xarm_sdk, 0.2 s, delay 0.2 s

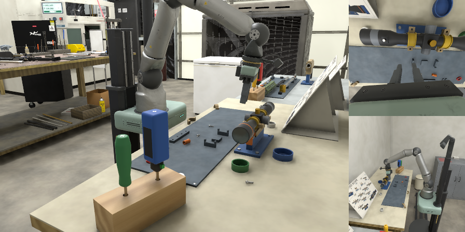R 510 -85 138, -13 -4 -99, 15 -99 2, 27. Base. Camera 791 -1048 378, -49 82 -30, 86 51 -2
arm.set_servo_cartesian([509.6, -84.5, 137.7, 178.6, 7.7, 8.2])
arm.set_gripper_position(206)
base.move(0.0, 0.0, 0.0)

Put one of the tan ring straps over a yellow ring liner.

arm.set_servo_cartesian([446.8, 5.9, 118.2, 177.5, 6.2, 15.2])
arm.set_gripper_position(286)
